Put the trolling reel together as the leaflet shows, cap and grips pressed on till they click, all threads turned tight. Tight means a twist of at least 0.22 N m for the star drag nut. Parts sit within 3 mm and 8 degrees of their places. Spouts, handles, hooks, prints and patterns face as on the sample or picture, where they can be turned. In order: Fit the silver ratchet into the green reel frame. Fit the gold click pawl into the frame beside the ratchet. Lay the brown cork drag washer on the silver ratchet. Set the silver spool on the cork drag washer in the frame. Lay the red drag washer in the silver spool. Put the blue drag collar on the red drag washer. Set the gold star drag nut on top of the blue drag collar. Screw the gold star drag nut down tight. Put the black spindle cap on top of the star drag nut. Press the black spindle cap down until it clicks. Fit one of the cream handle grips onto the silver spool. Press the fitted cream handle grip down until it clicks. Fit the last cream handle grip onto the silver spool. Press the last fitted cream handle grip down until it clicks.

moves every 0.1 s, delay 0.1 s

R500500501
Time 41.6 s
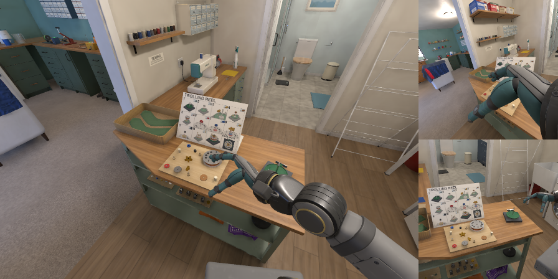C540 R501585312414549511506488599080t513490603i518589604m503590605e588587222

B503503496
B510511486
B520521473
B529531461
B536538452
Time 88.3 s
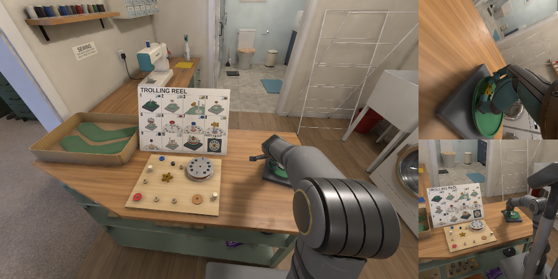C540 R568633368528596492534498594014t515520591i515556591m505538553e540552277

R503500498
hold
R502499499
R501499500
R501500500
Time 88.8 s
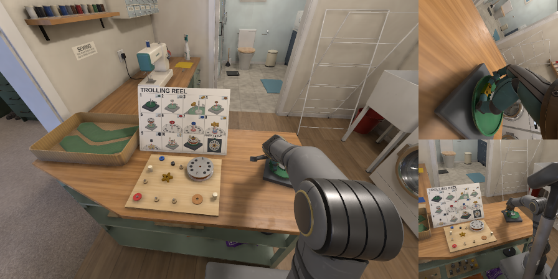C540 R569633367528596492534499594014t515520591i515556591m505538553e540552276

R500501500
R500502500
hold
R501502500
R501501499
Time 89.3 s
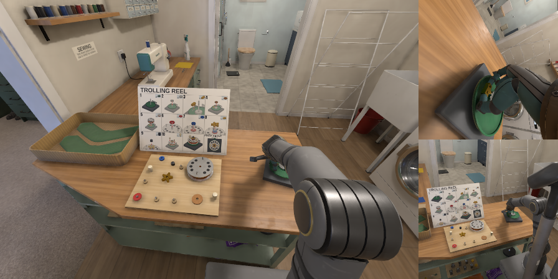C540 R569633367528596492534498594014t515520591i515557591m505538553e540552276

R500500498
hold
R499499498
R499498499
R500499500
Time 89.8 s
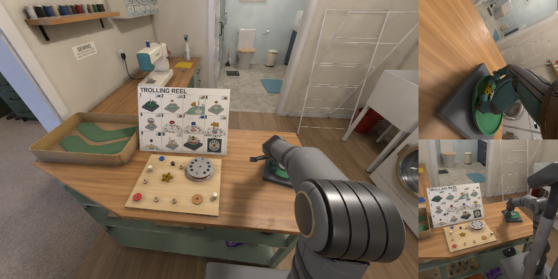C540 R569633367528596492534498594014t515521591i515557592m505538553e540552276

R500500500
R500501500
R500502500
R500503500
hold
R500502499
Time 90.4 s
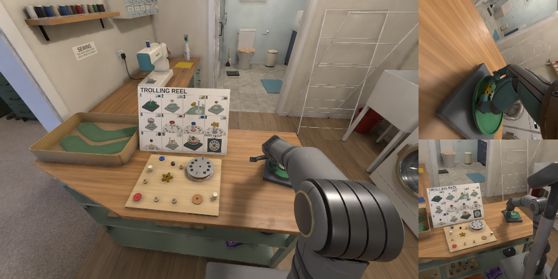C540 R568633367528596492534498594014t515521591i515557592m505538553e540552276

R498501499
R497500499
R500500500
R501501501500499500500
R502502501
hold
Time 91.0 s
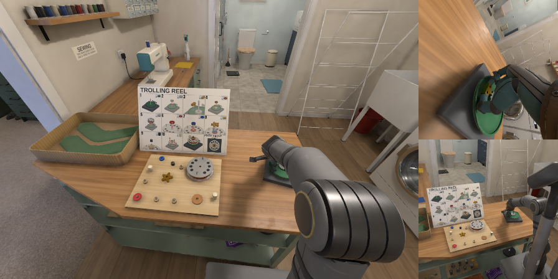C540 R568633367528596492533498594014t515521591i515557591m505538553e540552276

R501503500
R500502500
R498501500
R498500500
R497499500
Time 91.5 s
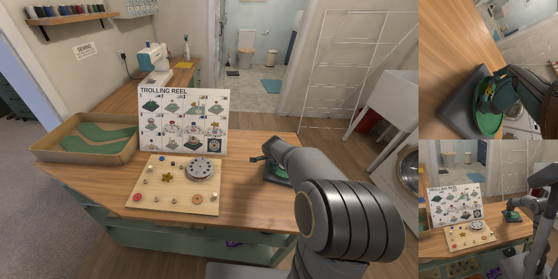C540 R568633367528596492533498594014t514521591i515557591m505538553e540552276

R498499501
R500499502
R500500502
R500501501
R500502501
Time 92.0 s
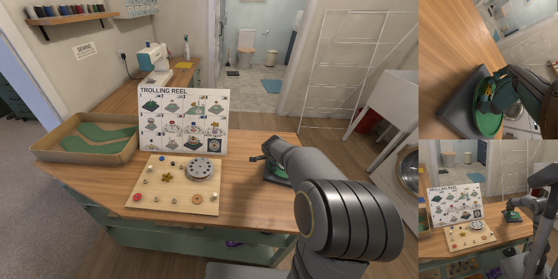C540 R568633367528596492533498594014t514521591i515557591m505538553e540552276

R500502500
R499502500
R498501501
R499500502
R500500502
R501500501
